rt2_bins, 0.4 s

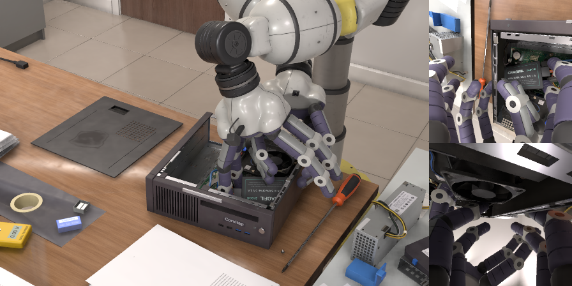R 902 365 101, 72 44 -54, -56 82 -7, 48, tips 29 -37 234, 29 36 234, -29 38 235, -29 -38 235. L 935 368 90, -14 38 -91, 21 -89 -40, 202, tips 30 117 234, 29 -115 234, -29 -115 235, -29 115 235. Camera 1924 924 930, -67 -50 -55, -61 79 2

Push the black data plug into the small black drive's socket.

0 128 128 128 128 128 128 196 128 128 128 128 129 128 128 128 128 128 128 128 129 124 127 124 126 129 0 128 128 128 128 128 128 128 128 128 128 128 128
